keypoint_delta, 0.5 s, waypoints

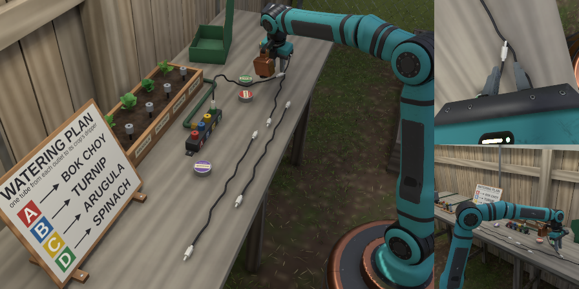R 236 866 1525, 13 97 22, 81 2 -58, 28. Camera 1778, 0 64 77, 100 0 0

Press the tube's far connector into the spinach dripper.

R497506499507497507508495509
